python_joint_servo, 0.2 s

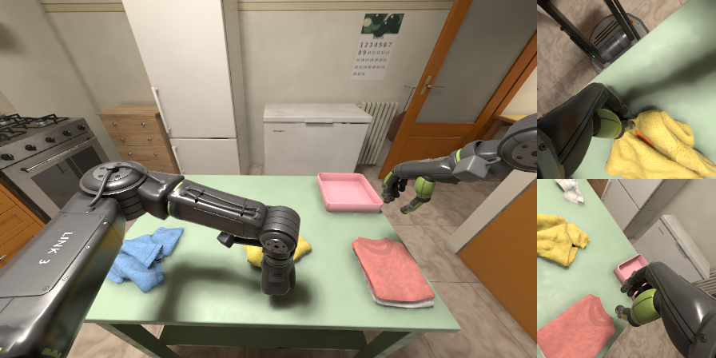R joints 98 77 -72 118 93 -76 16, 427 -295 1014, 1 0 -100, 90 44 1, 24, tips 15 27 124, 21 66 126, 4 67 126, -13 67 121, -28 69 109. L joints 95 13 -100 115 87 -81 -77, 362 3 835, 64 2 -76, 76 1 64, 0, tips 14 -40 125, 21 -51 126, 4 -50 125, -13 -48 122, -28 -49 109. Torso joints 322. Base. Camera 109 0 1307, 81 2 -58, 2 -100 0
right.servo_j([1.704, 1.347, -1.254, 2.054, 1.625, -1.325, 0.284])
right.gripper.move(0.024)
right.move_thumb(0.015, 0.027, 0.124)
right.move_index(0.021, 0.066, 0.126)
right.move_middle(0.004, 0.067, 0.126)
right.move_ring(-0.013, 0.067, 0.121)
right.move_little(-0.028, 0.069, 0.109)
left.servo_j([1.654, 0.233, -1.745, 2.009, 1.526, -1.418, -1.344])
left.gripper.move(0.000)
left.move_thumb(0.014, -0.040, 0.125)
left.move_index(0.021, -0.051, 0.126)
left.move_middle(0.004, -0.050, 0.125)
left.move_ring(-0.013, -0.048, 0.122)
left.move_little(-0.028, -0.049, 0.109)
torso.move(0.322)
base.move(0.000, 0.000, 0.000)

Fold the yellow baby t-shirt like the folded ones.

right.gripper.move(0.036)
right.move_thumb(0.015, 0.021, 0.124)
right.move_index(0.021, 0.072, 0.126)
right.move_middle(0.004, 0.073, 0.126)
right.move_ring(-0.013, 0.073, 0.121)
right.move_little(-0.027, 0.075, 0.109)
left.servo_j([1.658, 0.232, -1.741, 2.020, 1.529, -1.421, -1.333])
left.move_thumb(0.017, -0.057, 0.116)
left.move_index(0.020, -0.046, 0.122)
left.move_middle(0.004, -0.054, 0.123)
left.move_ring(-0.013, -0.057, 0.123)
left.move_little(-0.030, -0.059, 0.110)
